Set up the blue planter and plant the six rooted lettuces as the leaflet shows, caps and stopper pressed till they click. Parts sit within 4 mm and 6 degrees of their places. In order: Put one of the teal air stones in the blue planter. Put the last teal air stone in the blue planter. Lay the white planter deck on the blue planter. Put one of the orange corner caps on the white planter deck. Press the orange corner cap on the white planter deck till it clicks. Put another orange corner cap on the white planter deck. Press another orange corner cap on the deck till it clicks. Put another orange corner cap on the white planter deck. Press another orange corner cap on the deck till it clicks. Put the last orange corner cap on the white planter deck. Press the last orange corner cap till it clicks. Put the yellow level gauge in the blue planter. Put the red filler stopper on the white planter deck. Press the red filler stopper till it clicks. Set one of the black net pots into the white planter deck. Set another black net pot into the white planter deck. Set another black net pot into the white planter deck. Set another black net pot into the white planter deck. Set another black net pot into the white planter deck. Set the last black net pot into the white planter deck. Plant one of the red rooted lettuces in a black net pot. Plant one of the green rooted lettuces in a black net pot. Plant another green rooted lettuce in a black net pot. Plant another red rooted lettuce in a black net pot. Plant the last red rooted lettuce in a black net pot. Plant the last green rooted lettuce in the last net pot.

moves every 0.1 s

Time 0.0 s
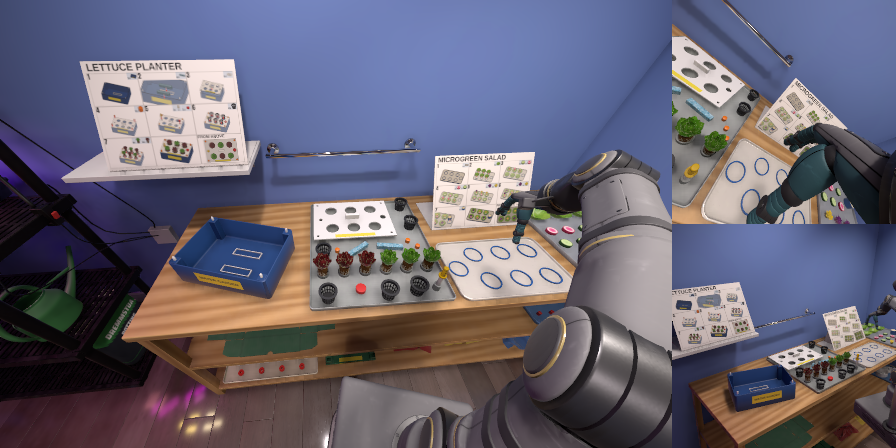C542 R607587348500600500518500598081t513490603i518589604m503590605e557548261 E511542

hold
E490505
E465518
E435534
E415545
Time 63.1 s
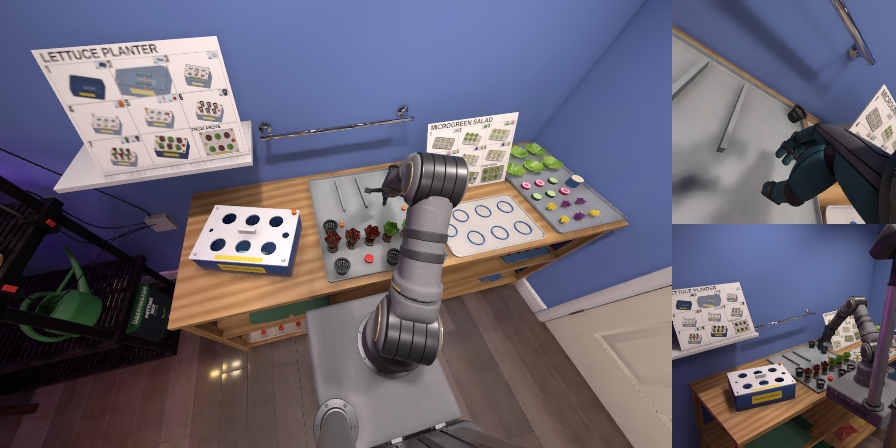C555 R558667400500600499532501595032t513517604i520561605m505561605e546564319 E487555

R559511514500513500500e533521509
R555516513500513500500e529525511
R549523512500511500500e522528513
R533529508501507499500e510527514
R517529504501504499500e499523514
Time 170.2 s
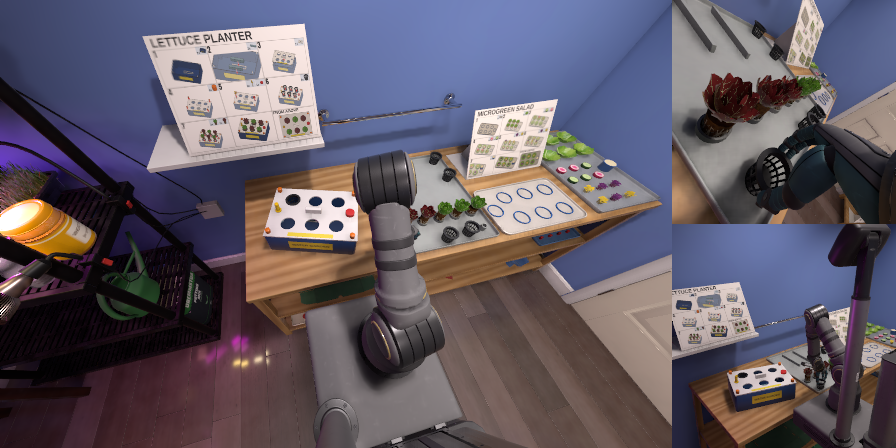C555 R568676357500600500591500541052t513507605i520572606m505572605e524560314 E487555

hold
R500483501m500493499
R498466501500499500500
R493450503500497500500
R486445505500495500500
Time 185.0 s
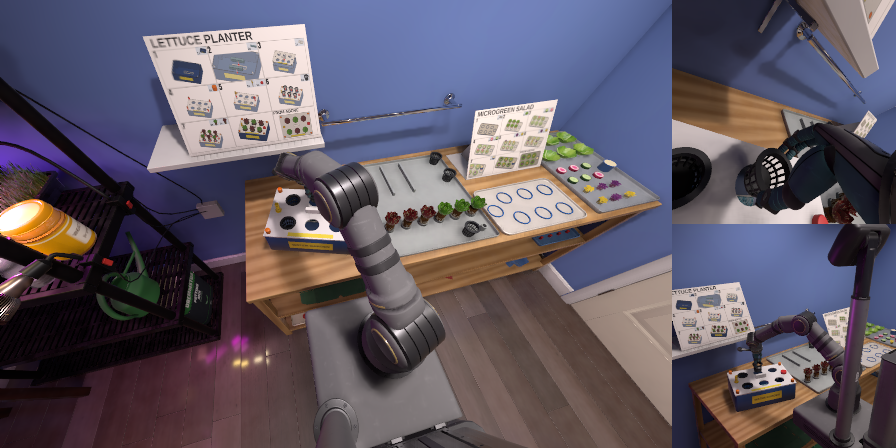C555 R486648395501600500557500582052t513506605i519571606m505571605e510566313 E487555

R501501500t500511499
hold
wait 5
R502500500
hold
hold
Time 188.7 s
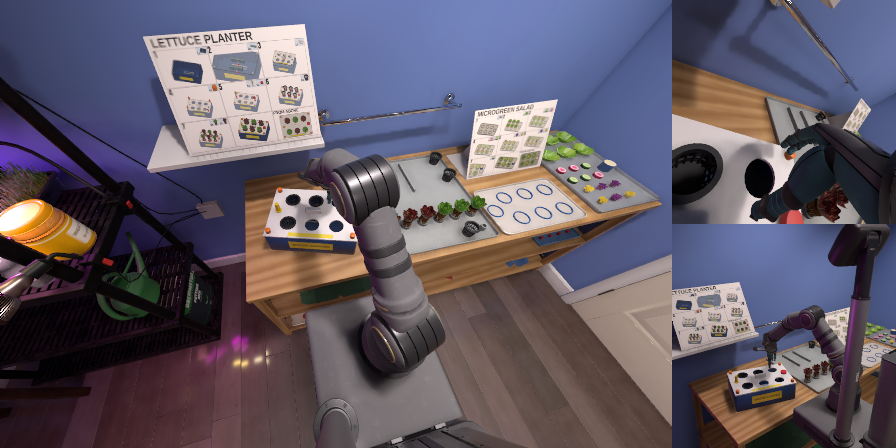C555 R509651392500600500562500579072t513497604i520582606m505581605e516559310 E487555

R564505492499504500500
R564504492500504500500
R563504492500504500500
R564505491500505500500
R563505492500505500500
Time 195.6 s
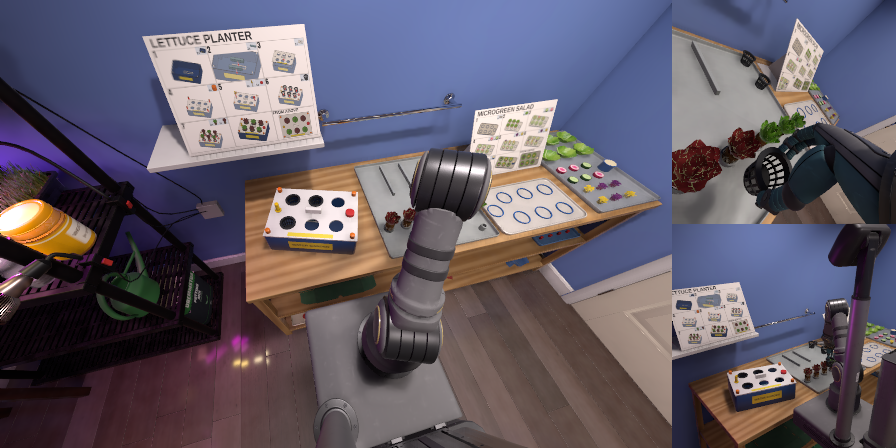C555 R591652372501600501585499553052t513506605i520571605m505571605e542552305 E487555

R438494497
R439494497499501500500
R439493498
R438493498499502501500t500510500i500495500
R438493497t500509500m500495500
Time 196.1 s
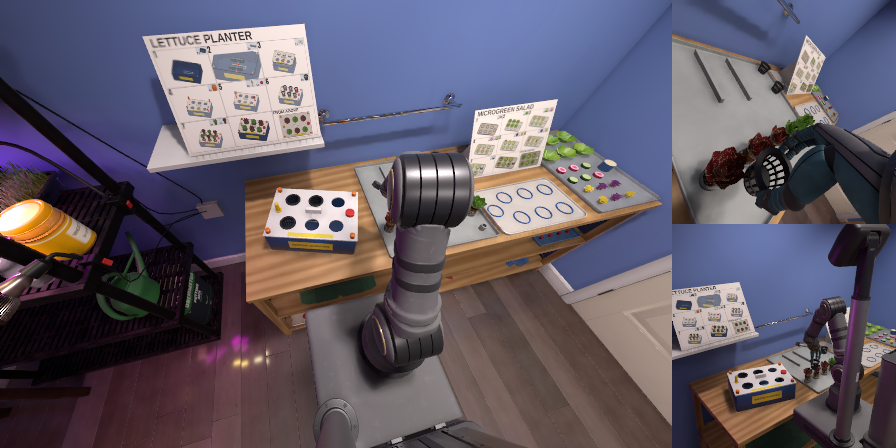C555 R562649371501600500586499551051t513506604i520570605m505570605e533548298 E487555

R439493497500502500500i500496500
R439493497t500509500
R439493498500501500500t500510500
R439493498m500495499
R439493498499501501500t500511500i499495500
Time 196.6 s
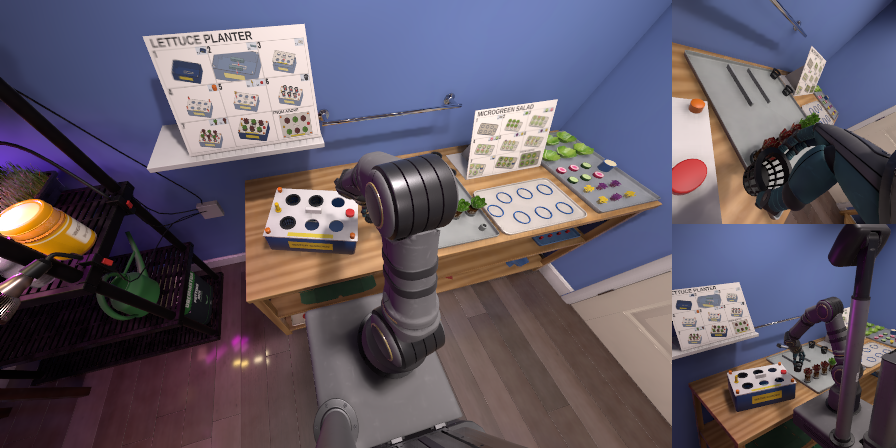C555 R534646369501600501587499549052t513506605i520570605m505570606e527548296 E487555

R439493497t500512500m500494499
R439493497500502500500
R439493498i500494500
R439493498t501512499
R440494498500501500500e481512511
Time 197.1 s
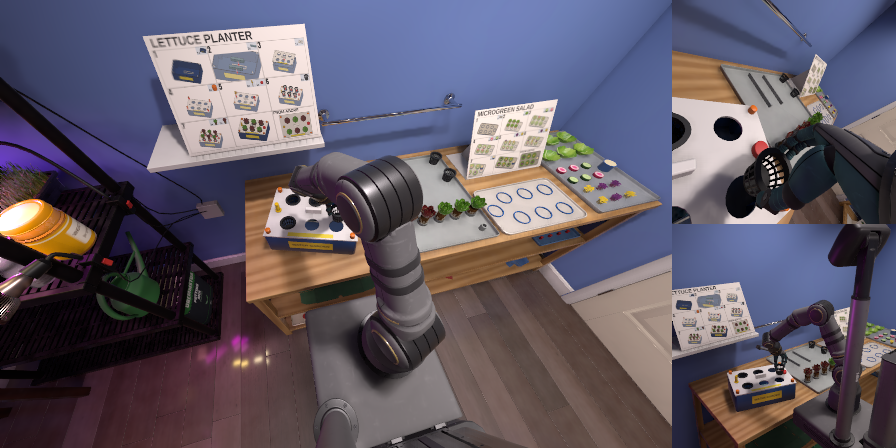C555 R505642368501600501588499548051t513506605i520570606m505570606e518551298 E487555

R442500497
R447509498
R463519498500501501500
R481524499
R495518500
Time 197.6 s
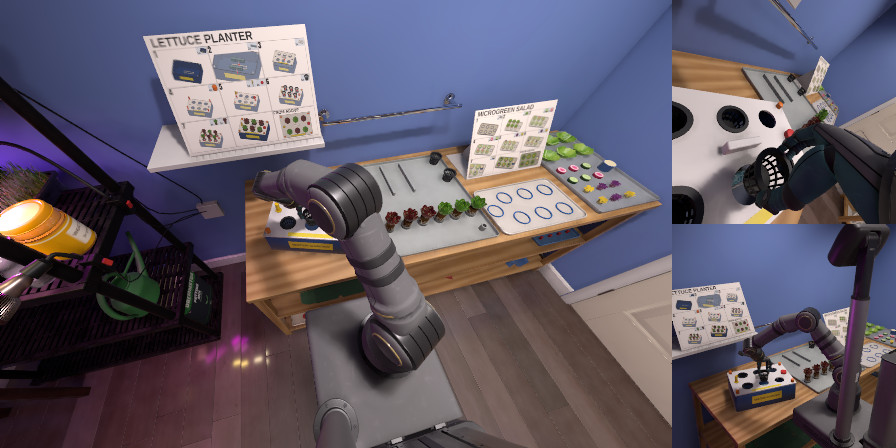C555 R484647367501600501589499546051t513506605i520570606m505570606e508559304 E487555

R500509501t500511500
hold
Rt500510500i499495500
Rt501512499i499495499
hold
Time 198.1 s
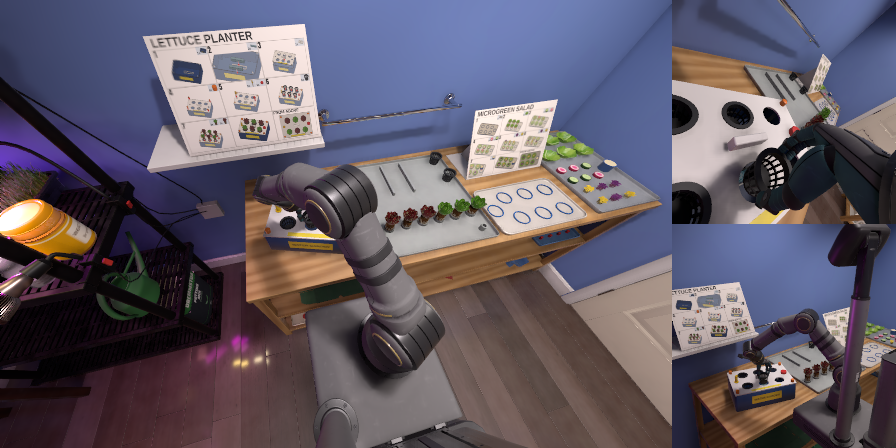C555 R484650367500600501589499546051t513506605i520570605m505570606e507560305 E487555

hold
hold
Rt500510500
Rt500509500i499496500m501495499
Rt500508500m501496499
hold
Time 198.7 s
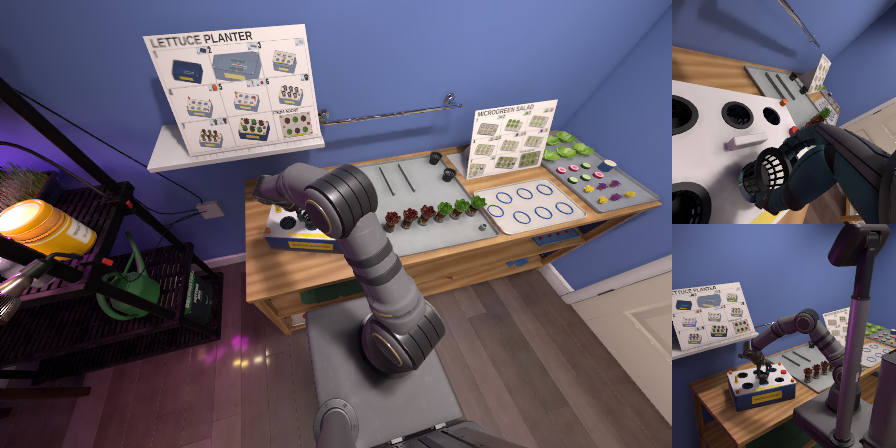C555 R484650367500600501589499546052t513506605i519570605m506570605e507560305 E487555

Rt500510500m500495499
Rt500512500i500495500
Rm500494499
R502500500499500500500t500512499i500494500
R502503500498500499500
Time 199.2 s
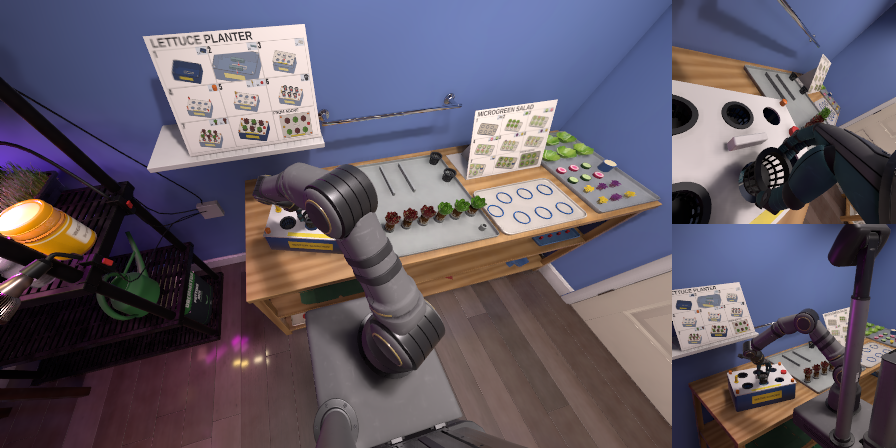C555 R484650367501600501589499546051t513506605i520570605m506570605e507560305 E487555

R502508500498500499500
R501516500
R501522500499500500500
R501521500t501510500i499495500
R501517501t501507500i499497500m500496499
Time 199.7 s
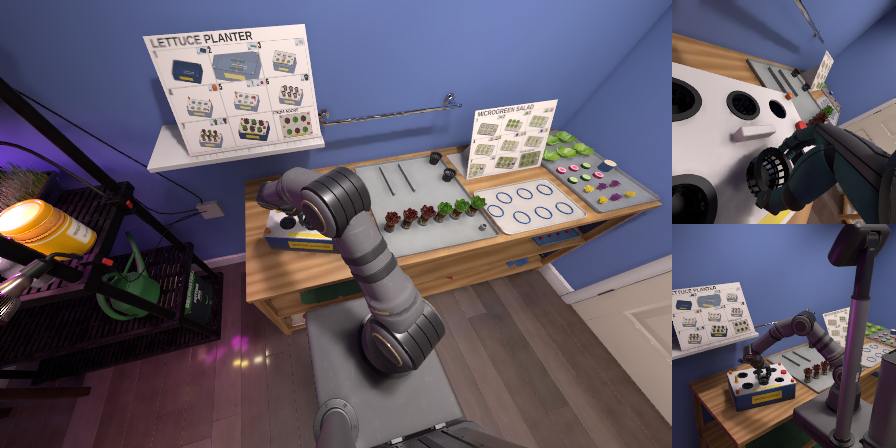C555 R484657366502600498589499546051t513506604i520570605m506570605e505564307 E487555

R501510501t500502500i500499500m500499500
Rt499500500i500501500m500501500
R500501500t500499500i500501500m500501500
Rt500499500i500502500m500502500
Rt500498500i500503500m500502500
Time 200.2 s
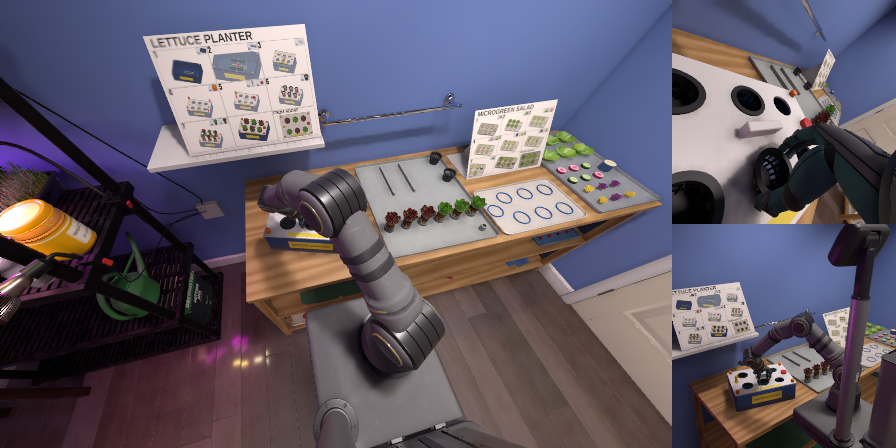C555 R484660367502600498589499546055t513504604i520572605m506572605e504565308 E487555

Rt500495500i500506500m500507500
Rm500505500
Rt500498500
hold
Ri500501500
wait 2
R501489500
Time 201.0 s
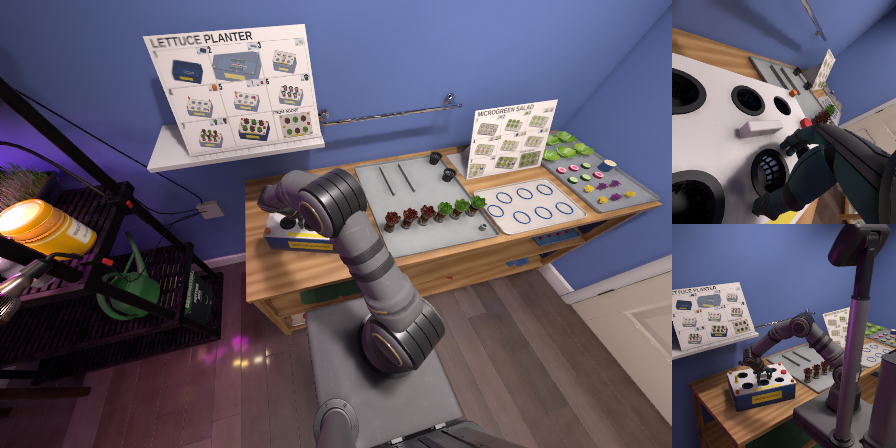C555 R484660367501600498589499546065t513500604i520578605m506578605e504565308 E487555

R501478500
R501472500
R501475500
R501485501
R501493501
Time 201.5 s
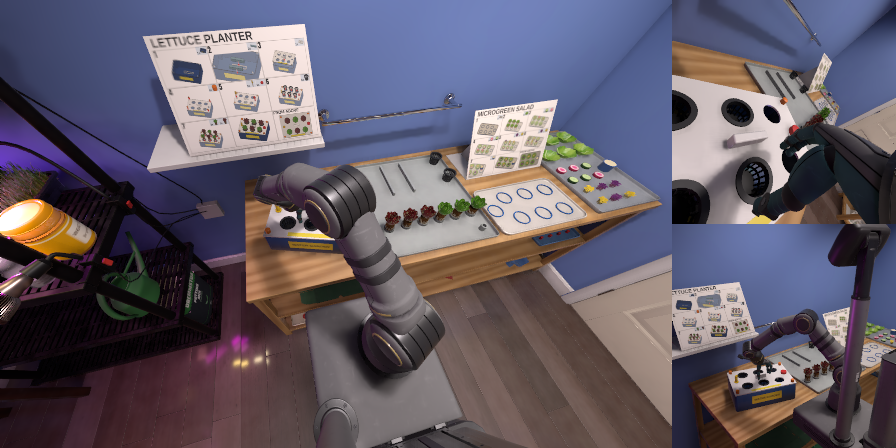C555 R484650367501600498589500546065t513500604i520578606m506578605e507561305 E487555

hold
hold
hold
B500496500
B501487500
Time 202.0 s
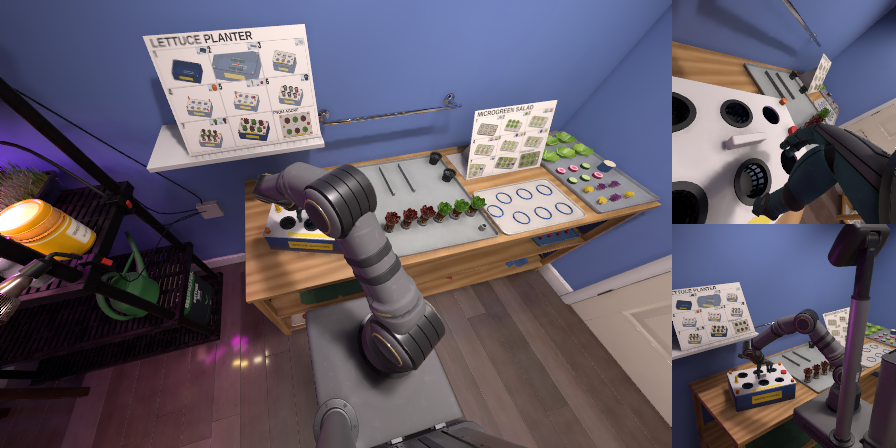C555 R485650367502600498589499546065t513500604i520578605m506578605e507561305 E487555

B502477500
B504469501
B504461501
B505452501
B505445500
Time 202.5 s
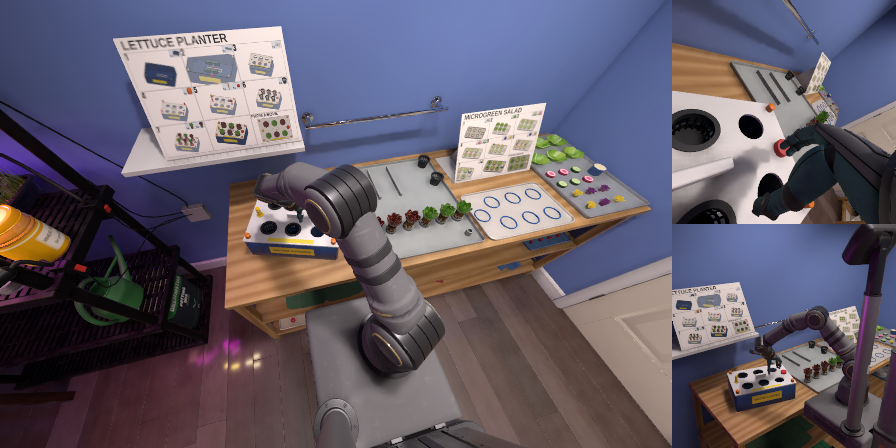C555 R485650367502600498589499546065t513500604i520578605m506578605e505561304 E487555

B506440501
B507435501
B507431501
B507429501
B507429501
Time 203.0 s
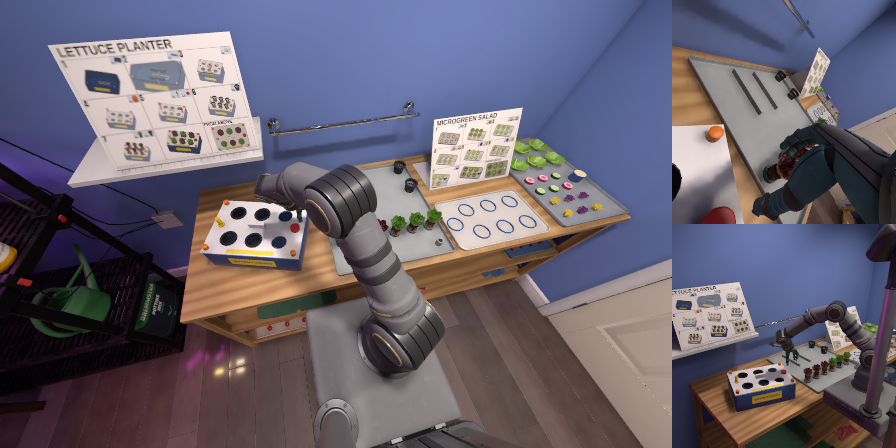C555 R484650367501600498589500546065t513500604i520578605m506578605e504561304 E487555

B507429501
B507430501
B507433501
B507437501
B506443501
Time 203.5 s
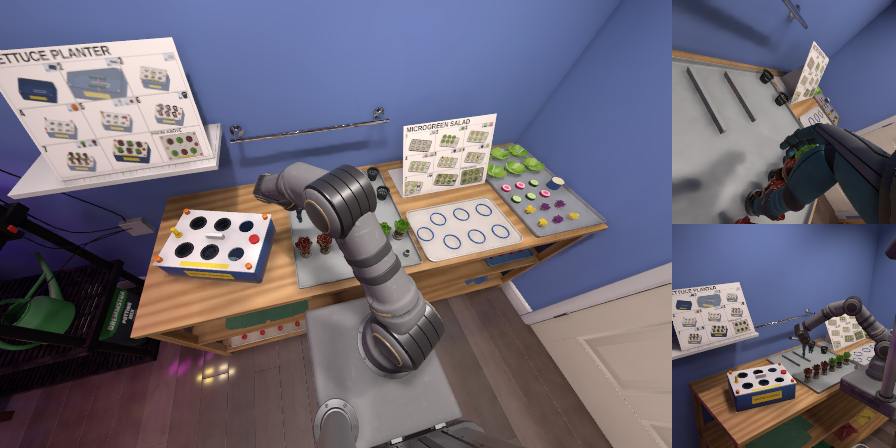C555 R484650367501600498589500546065t513500604i520578606m506578605e504561304 E487555

B505449501
B504456501
B503464500
B503473500
B502482500
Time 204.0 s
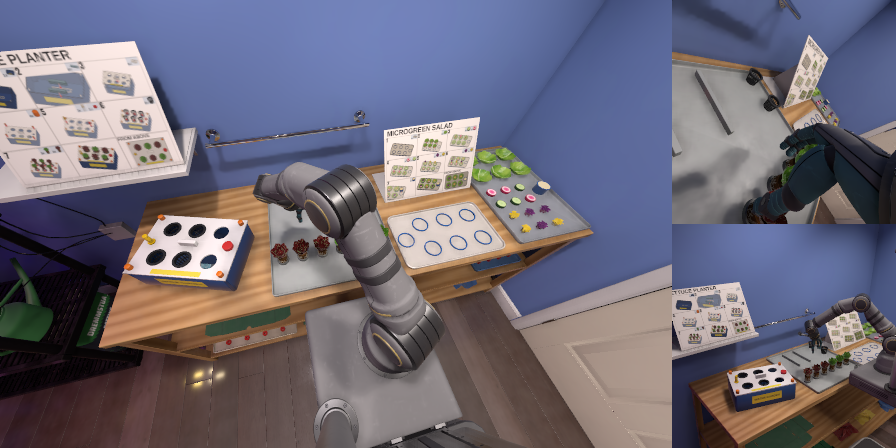C555 R484650367501600498589500546065t513500604i520578605m506578605e506561305 E487555

hold
hold
hold
hold
hold
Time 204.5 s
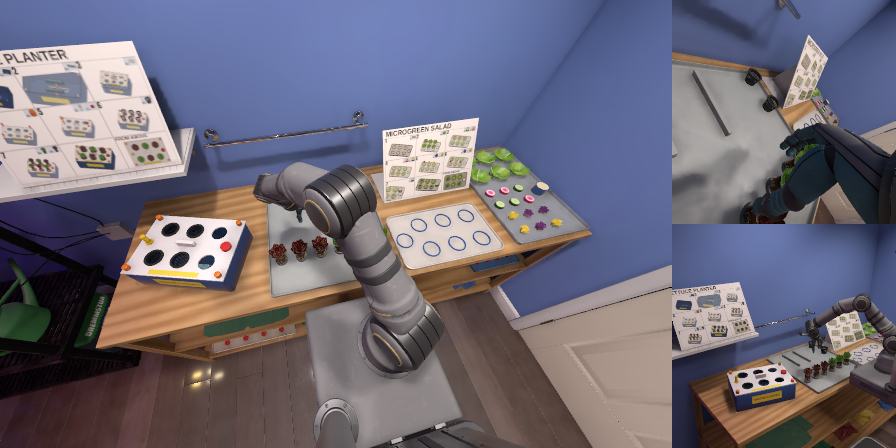C555 R484650367501600498589500546065t513500604i520578606m506578605e507561305 E487555

R509495508500498500500t500497500i500503500m500504500
R518492516500495500500
R530496527500492501500i500503500
R538504535500490501500
R543511540500488501500
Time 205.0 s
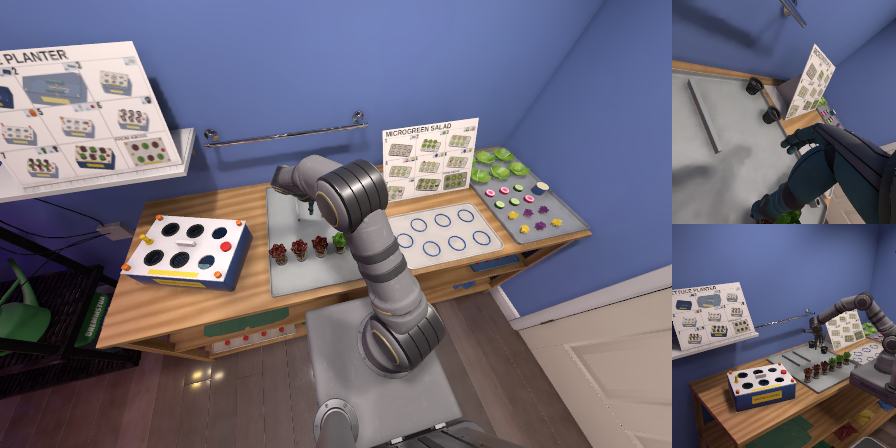C555 R495649377501600498583500555072t513497604i520582605m506581605e511559307 E487555

R545513541501488500500
R545512541501488500500
R544512541501488501500
R544512541501487501500
R544512541501487501500
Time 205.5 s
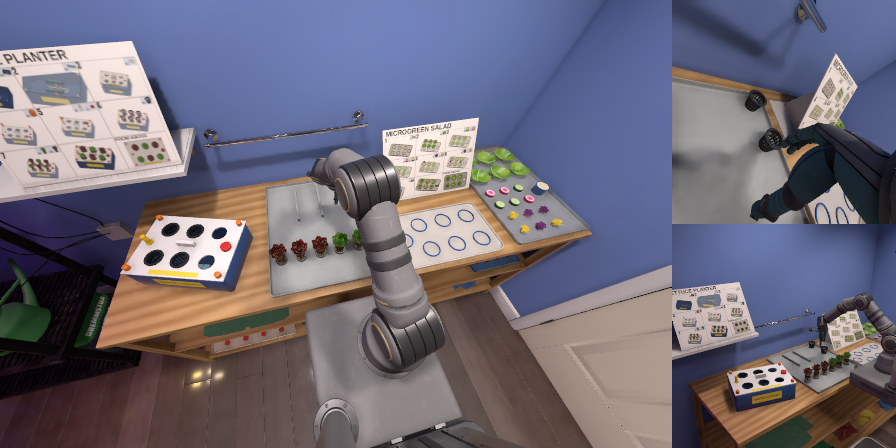C555 R516656396501600499571500570072t513497604i520582605m506581605e518563314 E487555

R545512541501487501500
R544513540501488501500
R542519538501489501500
R536526534501490501500
R524531523501493501500
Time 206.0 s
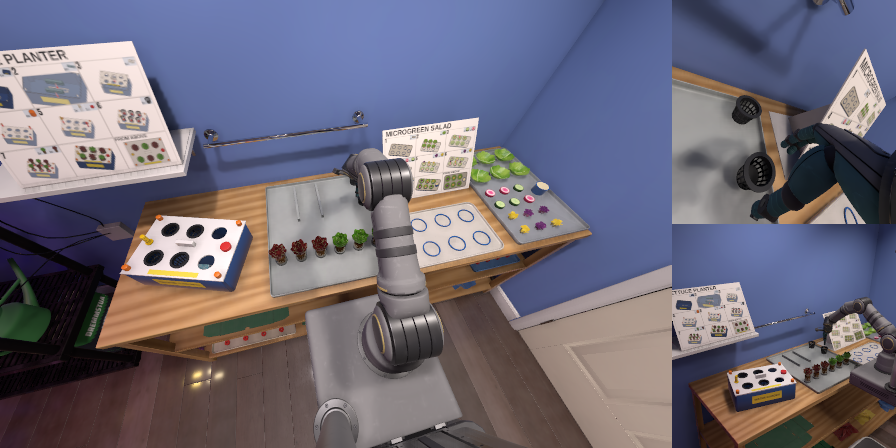C555 R534664413500600499557501582072t513497604i520582605m506582605e528572325 E487555

R512529512
R504520504501499500500
hold
hold
hold
hold
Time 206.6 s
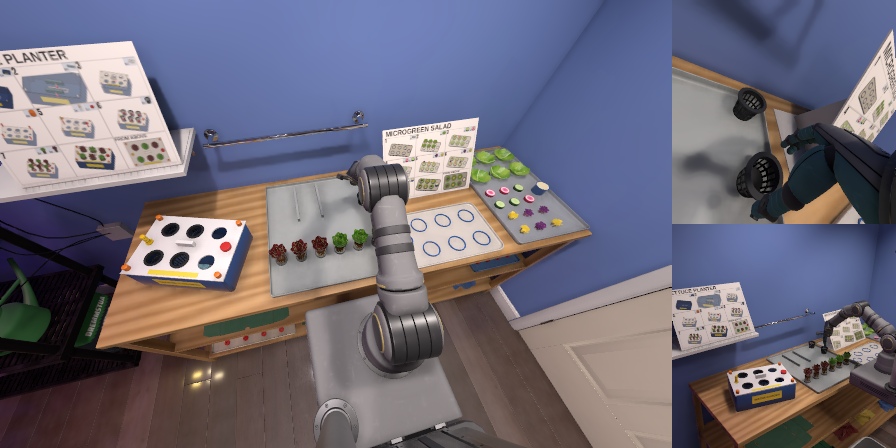C555 R536671415500600500556500583072t513497604i520582605m506582605e529578328 E487555

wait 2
R500504500
R499508500t500502500i500498500m500498500
R499512500t500504501i500499500e500507503
R500513500t500508501i500497500m499496500e500508504
R500510499t500501500i500501500m500499500e500506503
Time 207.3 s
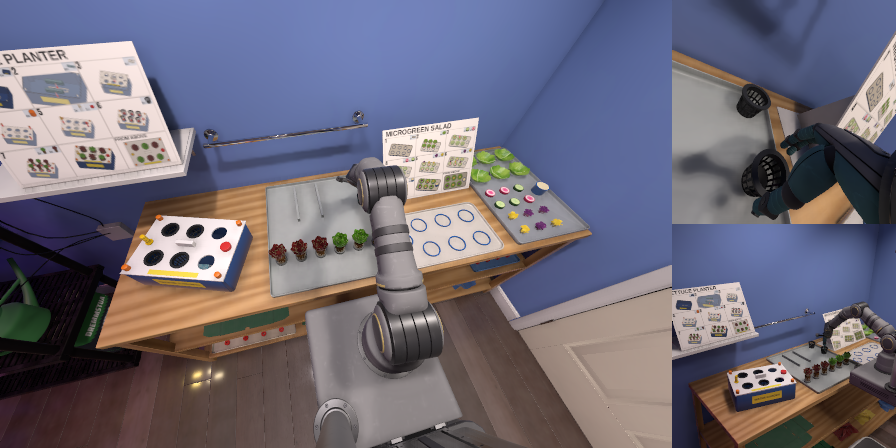C555 R536675415500600500556500583066t513501605i520580606m506579605e529580329 E487555

Rt500503500i500498500m500498500
Rt500497499i500499500m500501500
Rt500500499m500497500
Rt500503500i500496500m500495500
Rt500505500
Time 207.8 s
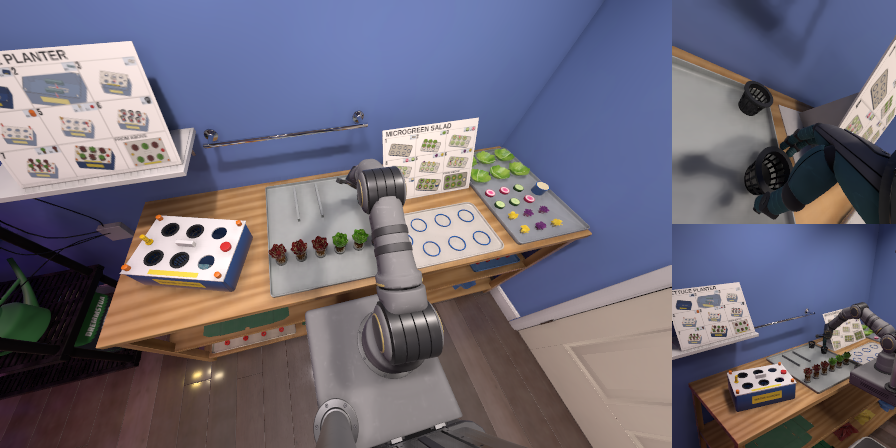C555 R535676415500600500556500583060t513503605i520577606m506575605e528581330 E487555

Rt500505500i500496500m500495500
Rt500504500i500496500m500496500
Rt500499500i500496500m500499500
Rt499500500i500501500
Rt500505500i500500499m500498500
Rt500510500i500498500m500496500
Rt501512499i500495500m500494499
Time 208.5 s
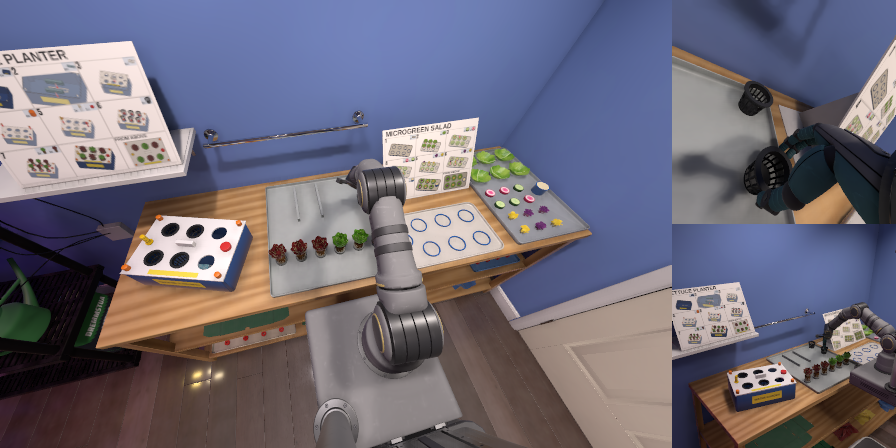C555 R535676415500600500556500583053t513507605i520573605m505573605e528581330 E487555

hold
Rt500511499i500494500m500492499
Ri499494500
hold
Rt500510500
Rt500509500i500496500m500494499
